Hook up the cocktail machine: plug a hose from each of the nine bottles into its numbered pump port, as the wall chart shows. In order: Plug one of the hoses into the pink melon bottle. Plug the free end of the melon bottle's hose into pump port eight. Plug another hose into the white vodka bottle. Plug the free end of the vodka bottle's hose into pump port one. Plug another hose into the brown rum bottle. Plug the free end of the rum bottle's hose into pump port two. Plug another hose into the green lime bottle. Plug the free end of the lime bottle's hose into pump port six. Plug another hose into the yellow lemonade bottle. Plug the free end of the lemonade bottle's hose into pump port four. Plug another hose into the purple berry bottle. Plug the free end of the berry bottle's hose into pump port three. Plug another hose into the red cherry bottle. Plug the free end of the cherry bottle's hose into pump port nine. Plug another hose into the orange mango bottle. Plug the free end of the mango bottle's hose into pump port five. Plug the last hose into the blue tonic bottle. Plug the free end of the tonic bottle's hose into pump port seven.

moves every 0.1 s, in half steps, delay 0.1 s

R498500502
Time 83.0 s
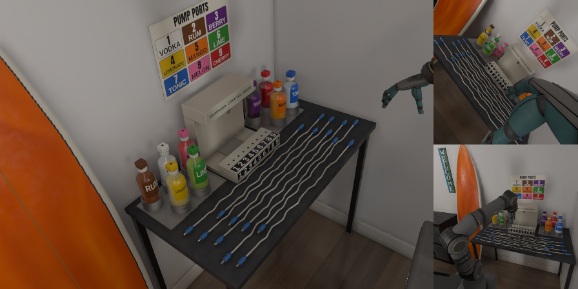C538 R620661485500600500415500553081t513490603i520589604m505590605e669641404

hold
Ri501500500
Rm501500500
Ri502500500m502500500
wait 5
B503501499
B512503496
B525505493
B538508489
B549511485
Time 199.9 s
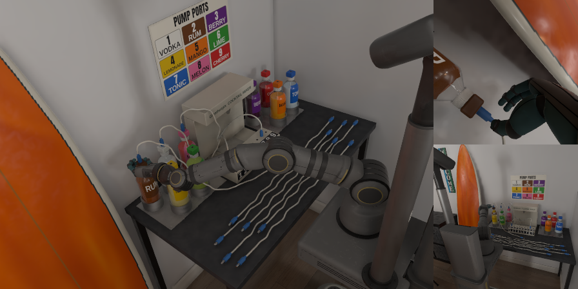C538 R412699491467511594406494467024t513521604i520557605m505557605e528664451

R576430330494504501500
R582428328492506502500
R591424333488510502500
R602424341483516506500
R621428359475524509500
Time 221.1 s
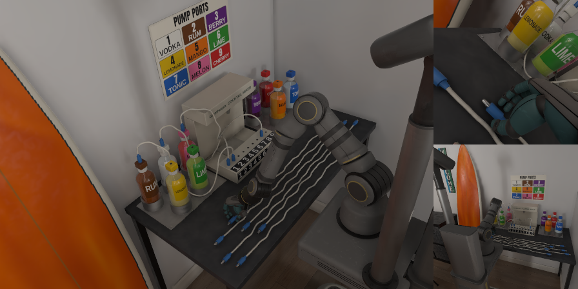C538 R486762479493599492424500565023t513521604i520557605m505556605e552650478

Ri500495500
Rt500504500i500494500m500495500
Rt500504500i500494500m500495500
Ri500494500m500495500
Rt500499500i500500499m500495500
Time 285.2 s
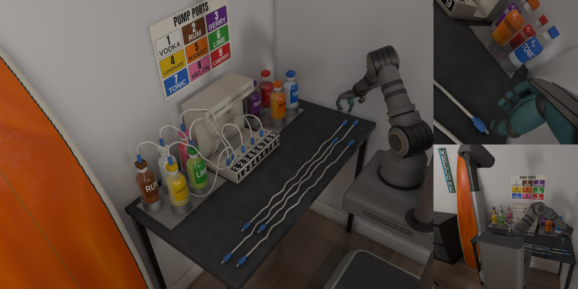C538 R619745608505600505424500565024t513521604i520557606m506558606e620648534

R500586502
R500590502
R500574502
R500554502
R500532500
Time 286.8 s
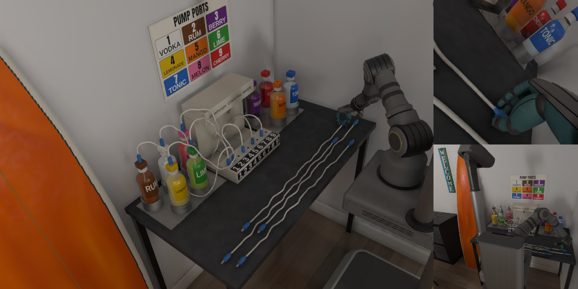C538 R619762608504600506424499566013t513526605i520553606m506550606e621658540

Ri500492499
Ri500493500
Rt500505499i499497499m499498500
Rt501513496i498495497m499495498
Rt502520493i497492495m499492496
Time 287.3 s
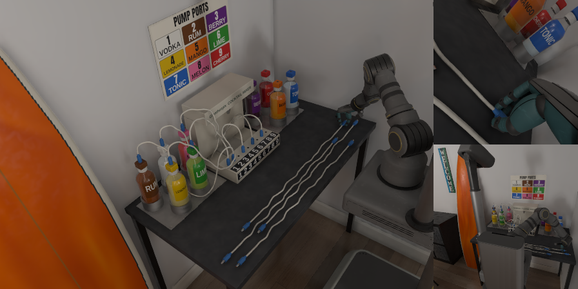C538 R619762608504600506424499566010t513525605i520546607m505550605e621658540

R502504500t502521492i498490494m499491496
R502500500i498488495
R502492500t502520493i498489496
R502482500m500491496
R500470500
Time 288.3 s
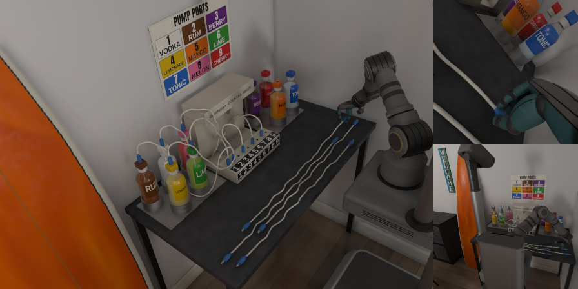C538 R619756608505600505424500566008t513528604i520546606m505549605e621654538

hold
hold
R498490500
R494478501500502502500
R480446502504506511500
R462416506509514525500
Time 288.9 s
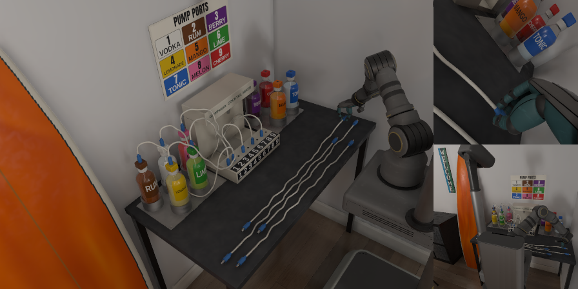C538 R619754608504600505425500566008t513528604i520546606m505549605e621652537

R438392508514522540500
R417384513519530553500
R402388518521536563500
R392392522522538569500
R387398525520540569500
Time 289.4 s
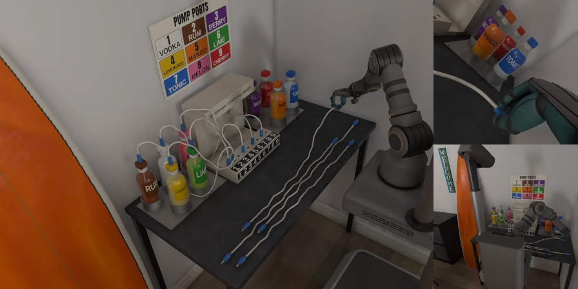C538 R605735611478596517440473575008t513528604i520546606m505549605e622643528

R383402526518540570500
R379404528516540568500
R376404531513538567500
R373406536509538565500
R369406537507536564500
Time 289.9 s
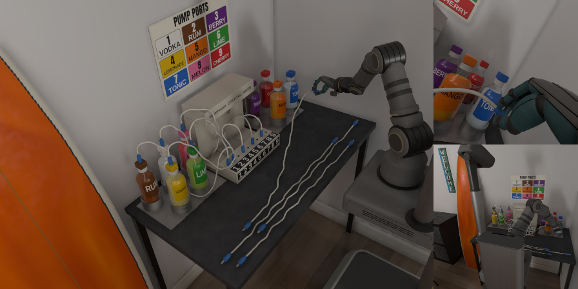C538 R582716616446576536479446582008t513527604i520546606m505549605e619640524

R367406539502536563500
R363408538499534564500
R361410538495532564500
R358416537491530565500
R358420537486530564500
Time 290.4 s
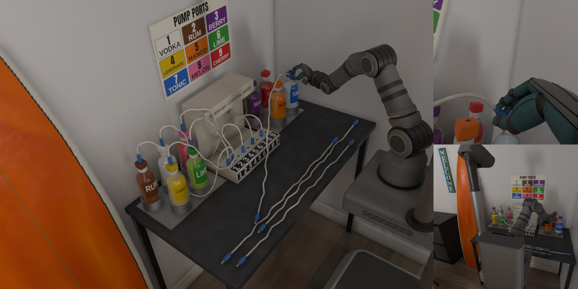C538 R556697624430550550520446582008t513527604i520546606m505549605e609643523

R358430535482528565500
R360444532477526568500
R363464528473522569500
R378494521473520567500
R397522515473516558500
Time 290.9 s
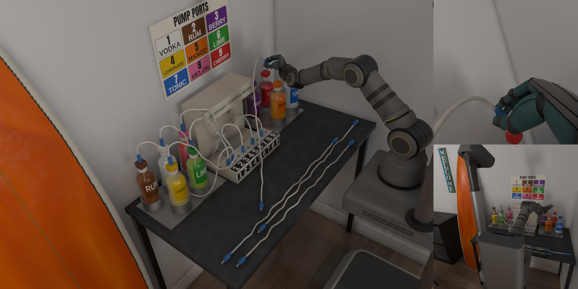C538 R529685630423526558552472581008t512527604i520546605m505549605e596654526

R431538510478512543500
R462538506485508527500
R486526503
R496512501497502507500
hold
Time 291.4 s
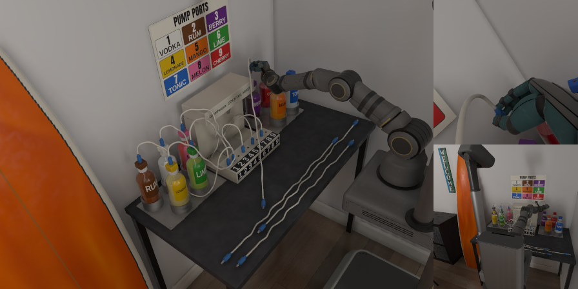C538 R518690632422514561561495579008t513527604i520546605m505549605e590664528

hold
hold
R502508500
R504516499
R504528497
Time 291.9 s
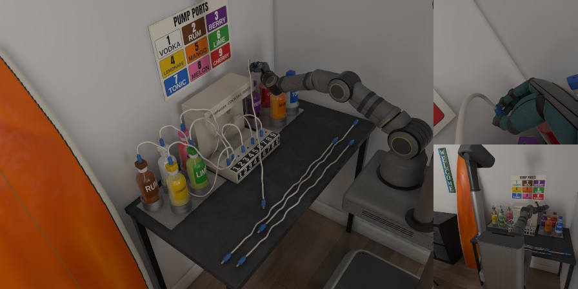C538 R518691632422514561561496579008t513527604i520546605m505549605e590665528

R504536497
R504540497
R502538498
R502530498
R502522500
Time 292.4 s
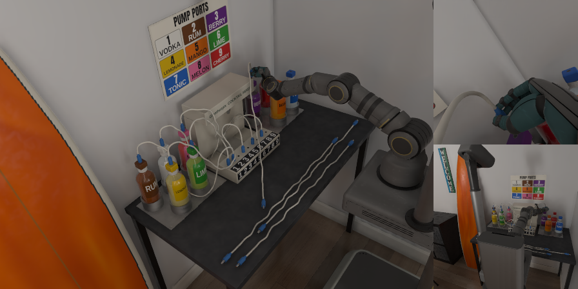C538 R518698631422514561561496579008t513527604i520546606m505549605e589667529

R500516502493500497500
R499510504489500494500
R499506504487500495500
hold
hold
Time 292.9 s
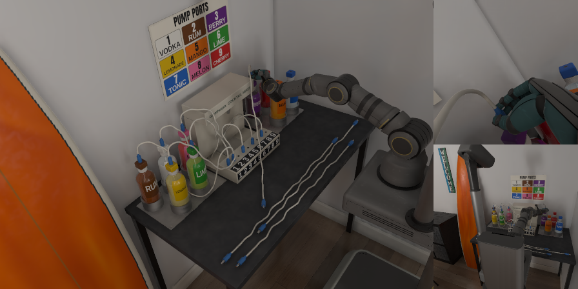C538 R518700632423519560561499579008t513527604i520546606m505549605e590668529

hold
hold
hold
R500512500505500495500
R498518498511500492500
R498528498518500486500
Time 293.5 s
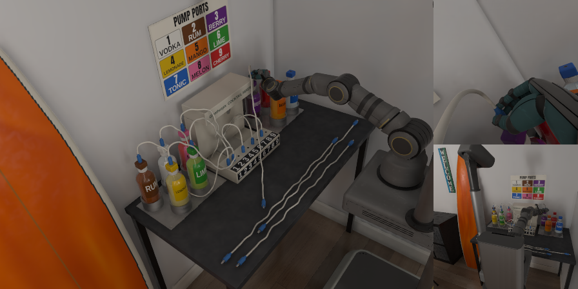C538 R518700632423519561561498579008t514527604i521546606m505549605e589668529

R495534497521500482500
R496538499523500481500
R493538497522500479500
R494536499
hold
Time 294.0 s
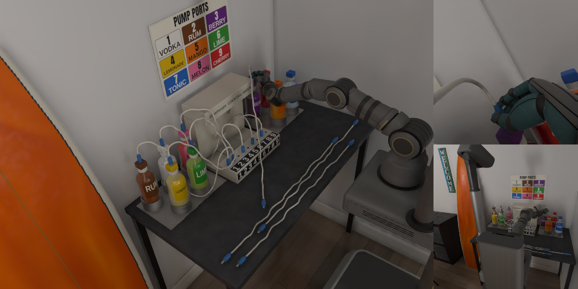C538 R518703631425517564561480577007t518530604i522550607m505549605e587673529

hold
hold
hold
R494526499
R493528497
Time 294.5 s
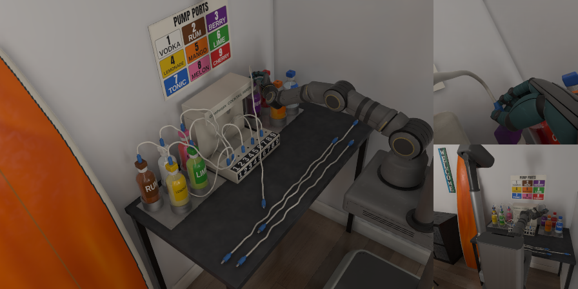C538 R518703631425517565560476576007t520532604i523552607m505550605e587674529

R493526497
R495524497
R493524497
hold
hold
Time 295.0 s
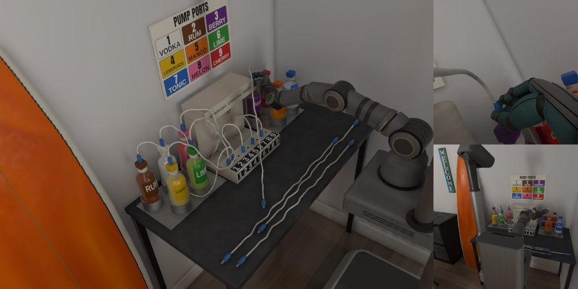C538 R518704631426517565560476576007t519532604i523552607m505551605e586674529

hold
hold
R498514500489498504500
R498506502480498512500
R501500504471498518500
R503494505469500520500
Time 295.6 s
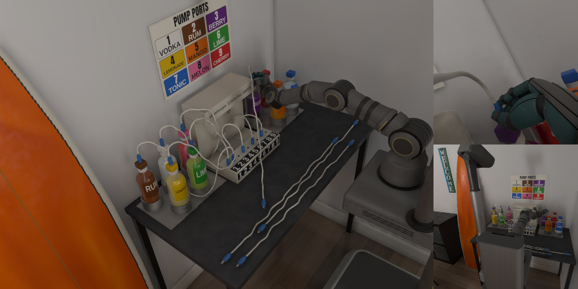C538 R518704631424518563561483578007t518531604i522551607m505551605e587672529

R503494505476500515500
R503494504484500511500t499514495i497489497m500491497
Rt501506498i499497499m500497499
Rt502501500i500502500m500501500
Rt502500500i500503500m500502500
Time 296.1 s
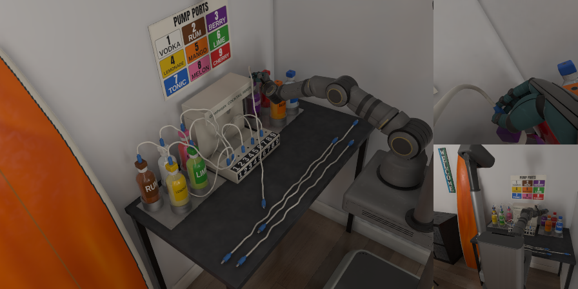C538 R518703631423519561561496579010t516528604i522550607m505552606e589669530

Rt502500500i500503500m500502500
Rt501499499i500503500m500502500
Rt500495499i500507499m500505499
Rt498494500i499506499m500504500
Rt497494500i499503499m500501500
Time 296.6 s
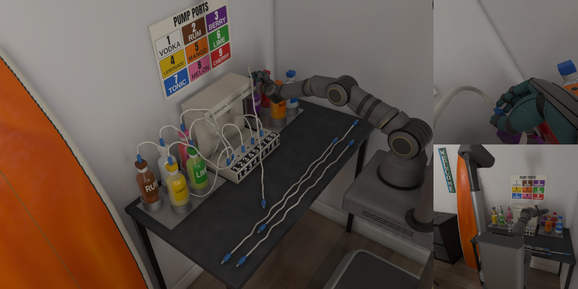C538 R518703631423519561561497579020t516524604i522556606m505557605e589669530

Rt497498500
Rt498500500i499499500
hold
Rt499500500i499501500m500502500
R505498497
R511498492
R525494481
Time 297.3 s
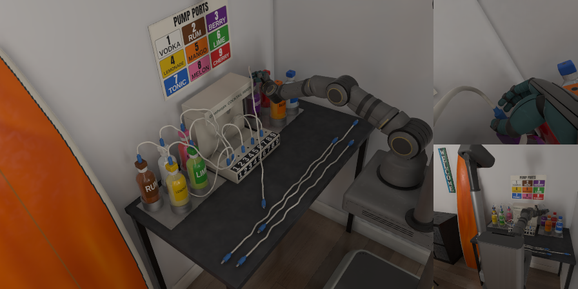C538 R518703631423519561561497579024t513522604i520558605m505558605e589668529

R542490463
R560480433501500496500
R570474400501502494500
R564470361501502485500
R549472331502504479500
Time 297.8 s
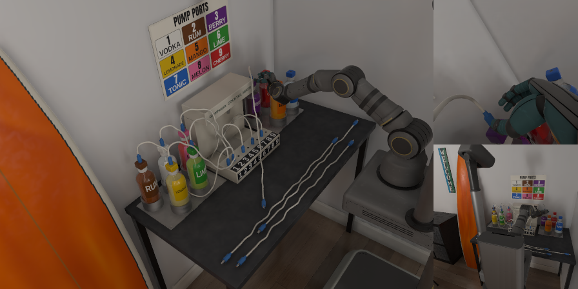C538 R527700621424520561562495579024t513521604i520558605m505558605e594652522

R529478309502504471500
R515484299501506465500
R499492294500506459500
R489498294500504457500
R479504294497500456500
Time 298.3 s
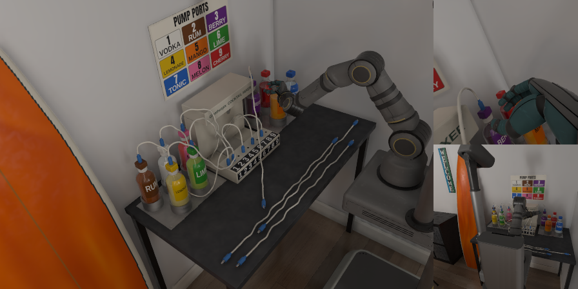C538 R532697586430533564562483577024t513521604i520558605m505558605e600636504

R473508295495496456500
R467514296493492456500
R461518298492484459500
R456526301491474463500
R455534307491460467500
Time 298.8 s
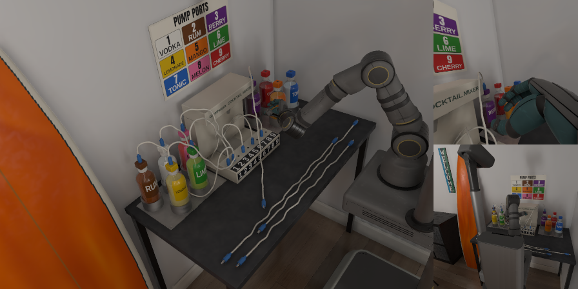C538 R527699548439552560552469580024t513521604i520558605m505558605e601633493

R454544322493444475500
R456552342496430482500
R462558371502418487500
R467560397506412491500
R474562424510408490500
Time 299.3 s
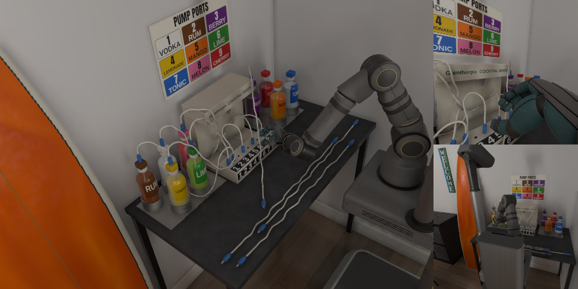C538 R518708516429563533513465593024t513521604i520558605m505558605e601632488

R480562441514410489500
R487562456517410484500
R491562463520412480500
R492564471523414471500
R495564476525416464500
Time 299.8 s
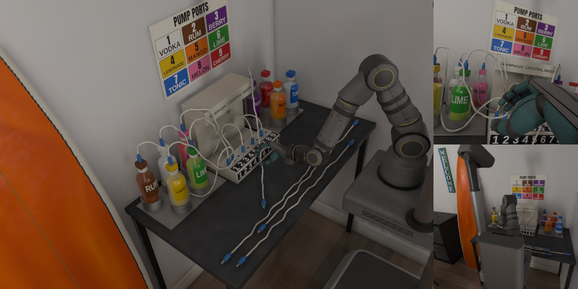C538 R514720504427568497457457580024t513521604i520558605m505558605e600633492

R496568478525420454500
R498568482526422446500
R498572482526426438500
R499574484525432432500
R499574486521440432500
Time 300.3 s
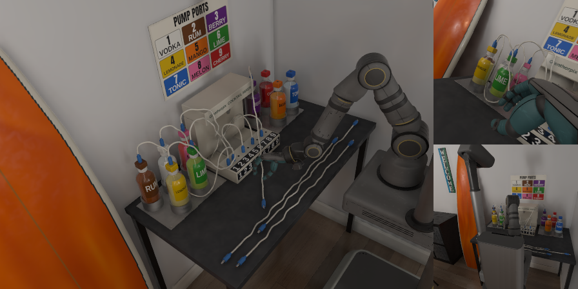C538 R514734498458588479414469539024t513521604i520558605m505558605e598635498

R500570488518452437500
R501556496513466453500
R500538500508478468500
R500520502
hold
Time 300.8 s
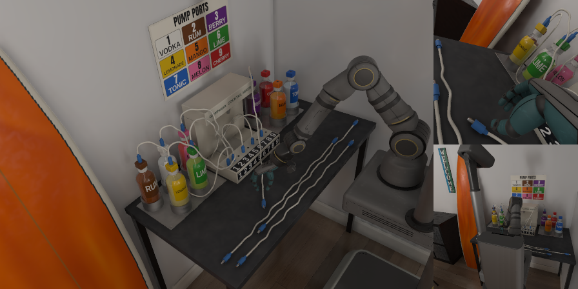C538 R515745496496598482401498512024t513521604i520558605m505558605e594641506

hold
hold
hold
R500512500
R502526500498500500500
R502548500496500501500
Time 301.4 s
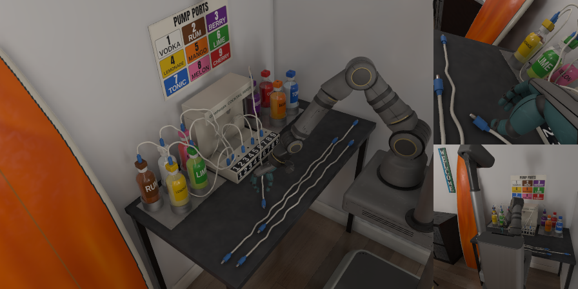C538 R515747496498598482401500510024t513521604i520558605m505558605e593642507

R502562500494500501500
R502572500494500501500
R502572500494500501500
R502560502
R502542502
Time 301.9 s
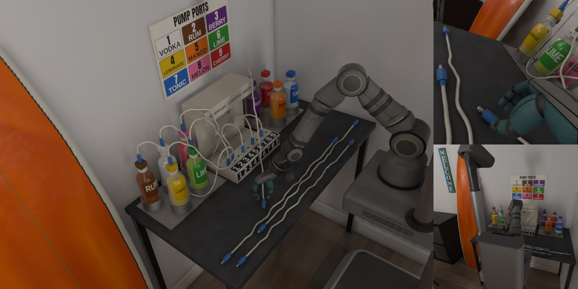C538 R516758495498598479401500510024t513521604i520558605m505558605e586649508

hold
hold
hold
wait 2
Rt500504500i500494500m500496501
hold
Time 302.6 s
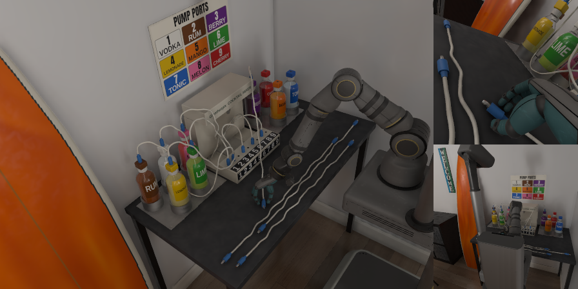C538 R515762496497598479401499510024t513521604i520558606m505557605e585651508

Rt500504501i500494500
Rt500504500i500494500m500495500
Rt500504500i500494500m500495500
Rt500501500i500497500m500495500
Ri500499499m500495500
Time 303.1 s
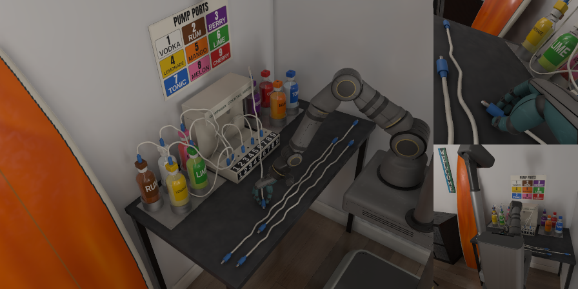C538 R515762496497598479401499510012t513526605i520550606m505552605e585651508

Ri500500499m500495500
Rm500496500
Rt500503499i500499499m500500501
Rt501511497i499495499m500498499
Rt501518494i498491497m499495497
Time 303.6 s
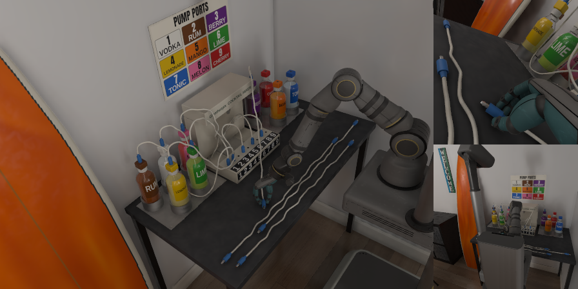C538 R515762496497598479401499510010t513526605i520550605m506548605e585651508

Rt502522492i498489496m499491496
Ri498489496m499491496
R504500501
R502496502
R502488502
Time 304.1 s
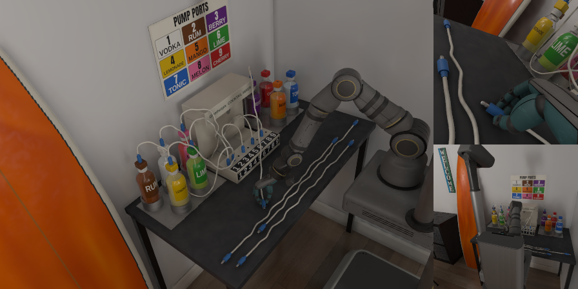C538 R515762496497598479401500510008t512528604i520549605m505548604e585651508

R502476502
R502466500t502515495i498492497m500494497
R502462500
R500468500
R500478502
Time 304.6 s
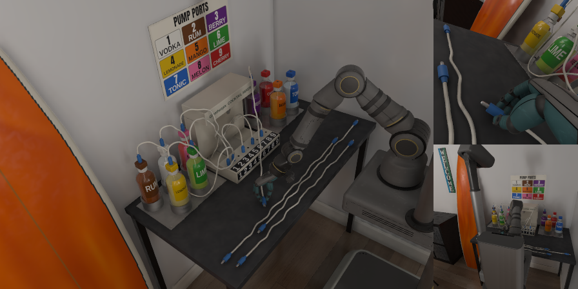C538 R516757495498598479401500510008t512528604i520549605m505548605e588647509

hold
hold
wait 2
R500488500502498502500
R498474500505496505500
R490442500513490514500
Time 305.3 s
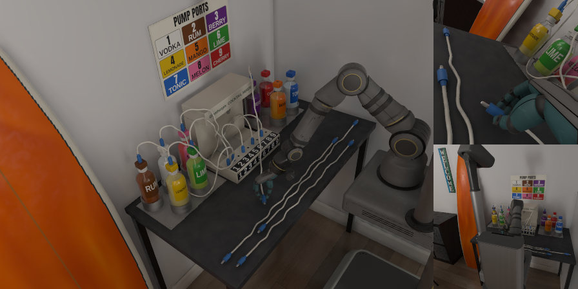C538 R516755496498598479400500510008t512528604i520549605m505548605e589646509

R480410500524482526500
R465382499539470539500
R453368499549462549500
R443366499556456554500
R435370503561452557500
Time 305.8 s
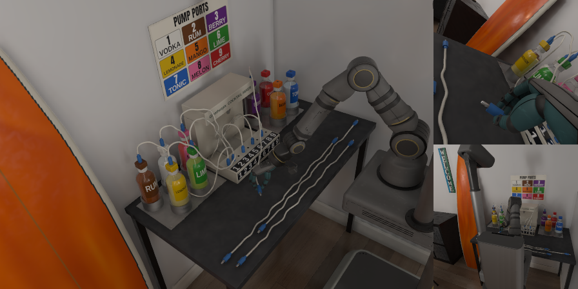C538 R510737496480598496402479492008t512528604i520549605m505548605e596637499

R432378506562452557500
R431384510565450558500
R431392512567452558500t502517494i498491497m499493497
R432400518568450556500t502519493i498490497m499492497
R435408521570452555500t502521492i498489496m500491496
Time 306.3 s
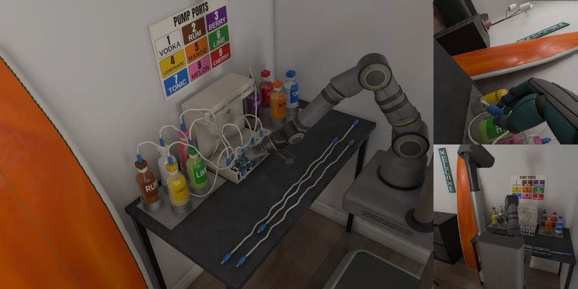C538 R496714498443579521424458451008t513528604i520550606m505548605e599634495

R438416529574452552500i498488496m500491496
R444424536578454552500
R450434545579454549500
R459444559584458544500
R468458576584462534500
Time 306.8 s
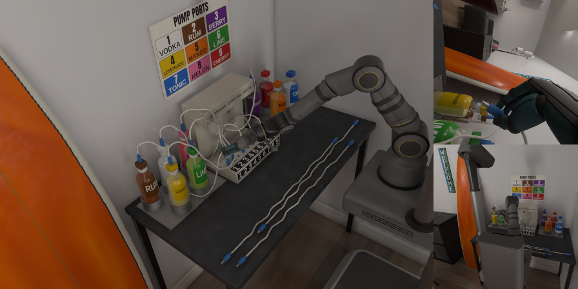C538 R483698503413541528458472414008t513528604i520549606m505548605e594638498

R487480598575472509500
R503504618560486482500
R520524620534502454500
R527536613510514439500t502516495i499491497m500494497
R530542598488522431500
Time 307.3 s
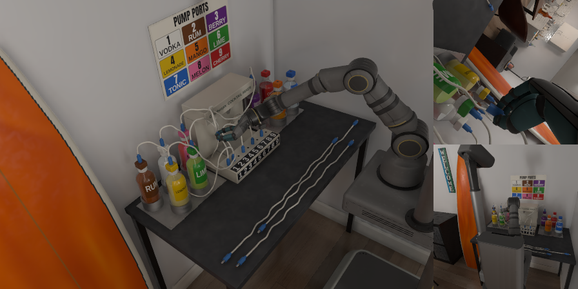C538 R482696522410532529473510404008t513528604i520549606m505548605e592641501

R532548587474528430500t502518494i498490497m499492497
R536560587464532434500t501516495i498491497m499493497
R540574586460534443500
R543588581470526473500i498490496
R545594572485518507500e496526542
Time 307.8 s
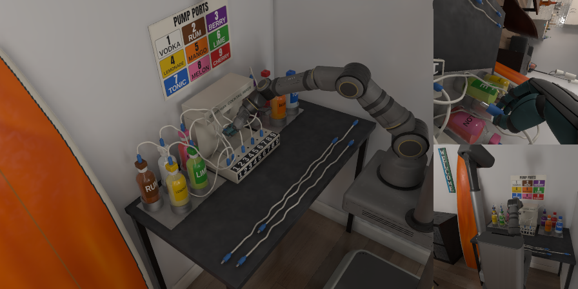C538 R488708539437570533460508408008t512528605i520549606m505548605e586648505

R542592557501510536500
R537586543510508551500
R530576529516510558500
R524568520519510562500
R516556511521512563500
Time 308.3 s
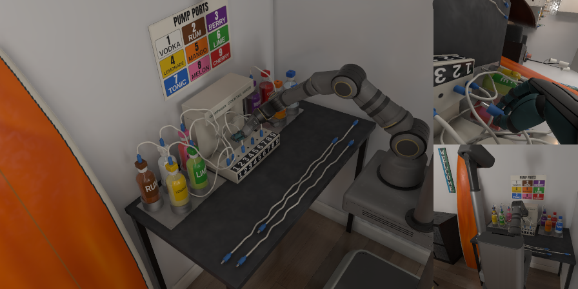C538 R495724548425555538454497411008t512528605i520549606m505548605e588651514

R512544508522514561500
R507528507518512547500
R505516505513510534500
R505506503508506519500
hold
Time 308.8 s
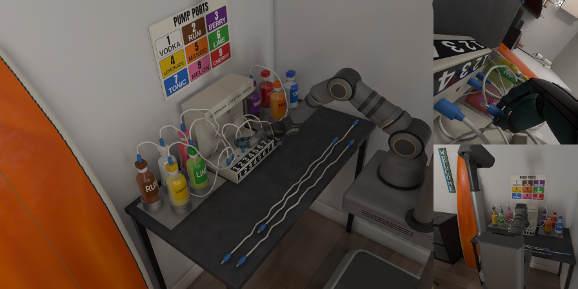C538 R496730550415523547449491414008t512528605i520549606m505548605e587658520

hold
hold
hold
hold
hold
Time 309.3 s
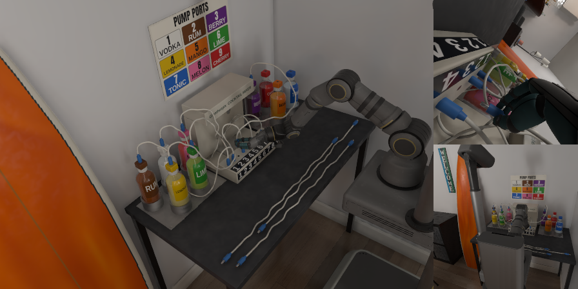C538 R496731550415521549449491415008t512528605i520549606m505548605e586658520

hold
hold
hold
hold
hold
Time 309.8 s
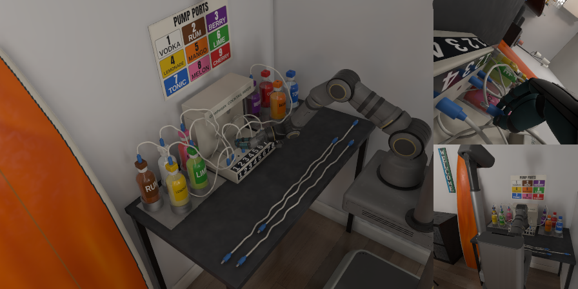C538 R496731550415521549449491415008t512528605i520549606m505548605e586658520

hold
hold
hold
hold
hold
